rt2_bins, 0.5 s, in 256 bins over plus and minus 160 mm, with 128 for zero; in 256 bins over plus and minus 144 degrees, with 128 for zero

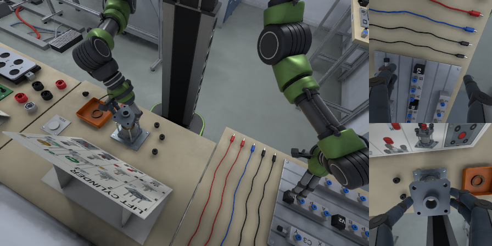R 470 -21 146, 0 0 -100, -11 -99 0, 68, tips 0 -42 145, 12 43 147, -12 43 147. L 442 594 139, 0 0 -100, -100 0 0, 126, tips 0 75 145, 12 -74 147, -12 -74 147. Base. Camera 807 267 726, -56 -12 -82, -35 93 10

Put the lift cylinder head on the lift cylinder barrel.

0 128 128 122 128 128 128 147 128 128 128 128 128 128 128 128 128 128 128 128 128 128 128 0 128 128 128 128 128 128 128 128 128 128 128 128
